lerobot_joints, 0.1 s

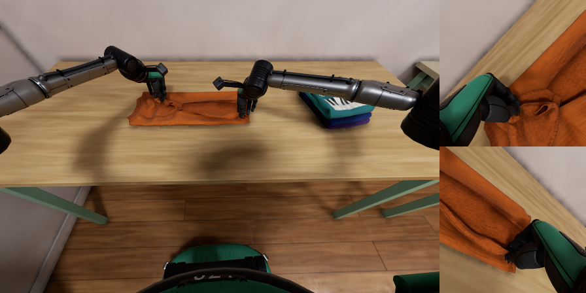R joints 91 37 -96 90 52 -63 68, 609 -123 32, -6 0 -100, 100 -6 -6, 0, tips 15 39 125, 21 51 126, 4 48 126, -12 47 121, -28 49 109. L joints 90 33 -92 61 75 -45 20, 706 186 43, -1 -1 -100, -97 24 0, 0, tips 15 -41 125, 22 -51 126, 3 -48 124, -13 -47 121, -28 -49 109. Torso joints 221. Base. Camera 145 -5 460, 58 -5 -81, -7 -100 1
{"right_j1.pos": 90.9, "right_j2.pos": 37.1, "right_j3.pos": -96.4, "right_j4.pos": 90.1, "right_j5.pos": 51.9, "right_j6.pos": -63.1, "right_j7.pos": 68.0, "right_grip.pos": 0, "right_thumb_x.pos": 15.4, "right_thumb_y.pos": 39.2, "right_thumb_z.pos": 125.3, "right_index_x.pos": 21.4, "right_index_y.pos": 51.2, "right_index_z.pos": 125.9, "right_middle_x.pos": 4.3, "right_middle_y.pos": 48.2, "right_middle_z.pos": 125.7, "right_ring_x.pos": -12.4, "right_ring_y.pos": 46.6, "right_ring_z.pos": 121.3, "right_little_x.pos": -28.0, "right_little_y.pos": 49.4, "right_little_z.pos": 109.2, "left_j1.pos": 89.6, "left_j2.pos": 33.1, "left_j3.pos": -91.7, "left_j4.pos": 61.3, "left_j5.pos": 74.8, "left_j6.pos": -45.0, "left_j7.pos": 20.3, "left_grip.pos": 0, "left_thumb_x.pos": 14.6, "left_thumb_y.pos": -40.9, "left_thumb_z.pos": 124.7, "left_index_x.pos": 21.7, "left_index_y.pos": -51.3, "left_index_z.pos": 126.0, "left_middle_x.pos": 2.7, "left_middle_y.pos": -48.1, "left_middle_z.pos": 124.5, "left_ring_x.pos": -12.6, "left_ring_y.pos": -46.9, "left_ring_z.pos": 121.5, "left_little_x.pos": -27.7, "left_little_y.pos": -49.2, "left_little_z.pos": 109.4, "t1.pos": 220.5, "forward.pos": 0.0, "left.pos": 0.0, "turn_left.pos": 0.0}

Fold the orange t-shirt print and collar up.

{"right_j1.pos": 90.7, "right_j2.pos": 36.7, "right_j3.pos": -96.3, "right_j4.pos": 88.9, "right_j5.pos": 51.6, "right_j6.pos": -62.6, "right_j7.pos": 67.6, "right_grip.pos": 0, "right_thumb_x.pos": 22.1, "right_thumb_y.pos": 86.4, "right_thumb_z.pos": 96.0, "right_index_x.pos": 17.7, "right_index_y.pos": 25.0, "right_index_z.pos": 112.1, "right_middle_x.pos": 5.7, "right_middle_y.pos": 35.1, "right_middle_z.pos": 118.3, "right_ring_x.pos": -12.5, "right_ring_y.pos": 46.5, "right_ring_z.pos": 121.3, "right_little_x.pos": -27.9, "right_little_y.pos": 49.3, "right_little_z.pos": 109.2, "left_j1.pos": 89.4, "left_j2.pos": 31.6, "left_j3.pos": -91.2, "left_j4.pos": 58.5, "left_j5.pos": 75.7, "left_j6.pos": -44.9, "left_j7.pos": 18.5, "left_grip.pos": 0, "left_thumb_x.pos": 21.9, "left_thumb_y.pos": -85.6, "left_thumb_z.pos": 96.8, "left_index_x.pos": 17.9, "left_index_y.pos": -23.4, "left_index_z.pos": 111.0, "left_middle_x.pos": 5.1, "left_middle_y.pos": -37.7, "left_middle_z.pos": 117.7, "left_ring_x.pos": -12.6, "left_ring_y.pos": -47.5, "left_ring_z.pos": 121.4, "left_little_x.pos": -27.8, "left_little_y.pos": -49.2, "left_little_z.pos": 109.4, "t1.pos": 220.5, "forward.pos": -0.2, "left.pos": 0.0, "turn_left.pos": 0.0}
